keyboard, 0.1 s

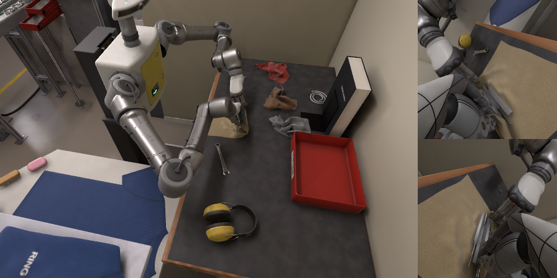R 135 852 772, 41 91 -8, 20 0 98, 0, tips 18 49 133, 25 58 135, 6 56 134, -11 55 131. L 156 853 907, 41 91 -7, 19 -1 98, 0, tips 18 -47 132, 24 -61 135, 6 -59 134, -11 -56 131. Base. Camera 1820, -1 78 62, 100 1 0

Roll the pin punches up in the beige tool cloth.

R> a3 f1 index 0 -1 -1 L> a3 f1 w1
